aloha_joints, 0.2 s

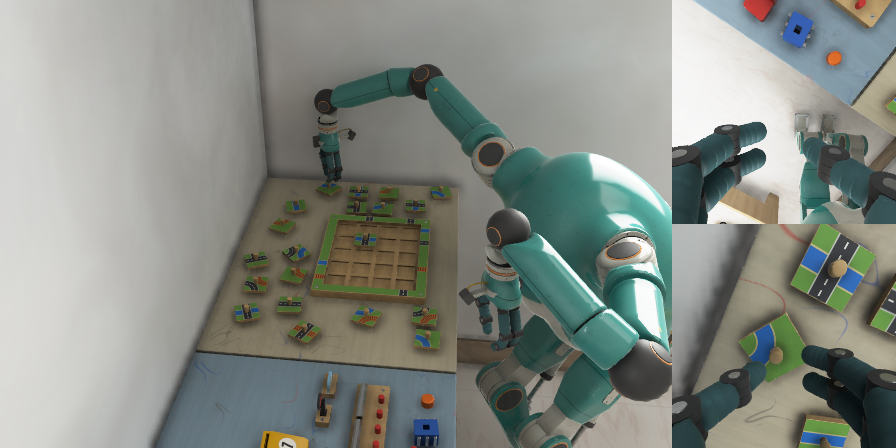R joints 82 115 -91 65 127 -69 -127, 337 -731 58, 0 1 -100, -1 100 1, 27, tips 0 -22 146, 12 22 147, -12 22 146. L joints 105 81 -37 127 -64 111 -12, 376 227 240, 1 1 -100, 0 -100 -1, 27, tips 0 23 145, 12 -21 146, -12 -21 146. Torso joints 354. Base. Camera 1010 1091 1199, -29 -77 -56, -93 37 -2
[1.826, 1.421, -0.644, 2.221, -1.117, 1.940, -0.216, 0.22, 0.000, 0.023, 0.145, 0.012, -0.021, 0.146, -0.012, -0.021, 0.146, 1.438, 2.010, -1.590, 1.140, 2.208, -1.197, -2.223, 0.21, 0.000, -0.022, 0.146, 0.012, 0.022, 0.147, -0.012, 0.022, 0.146, 0.354, 0.000, 0.000, 0.000]

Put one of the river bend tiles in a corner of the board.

[1.826, 1.422, -0.644, 2.221, -1.116, 1.940, -0.216, 0.22, 0.000, 0.023, 0.145, 0.012, -0.022, 0.146, -0.012, -0.022, 0.146, 1.422, 1.976, -1.612, 1.085, 2.236, -1.177, -2.244, 0.21, 0.000, -0.022, 0.146, 0.012, 0.022, 0.147, -0.012, 0.022, 0.146, 0.354, 0.000, 0.000, 0.000]
